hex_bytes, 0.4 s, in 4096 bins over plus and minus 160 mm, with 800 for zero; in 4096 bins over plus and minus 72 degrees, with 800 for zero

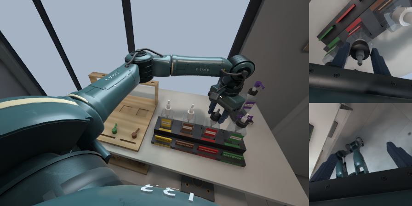R 468 187 -69, 0 100 0, 51 0 -86, 110. L 254 361 343, 0 100 0, -38 0 93, 48. Base. Head 39 40. Camera 1338, 0 65 76, 100 0 0

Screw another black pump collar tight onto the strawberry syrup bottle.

8008008008008008000008017FE7F47FF7FF2BE90E800800800800800
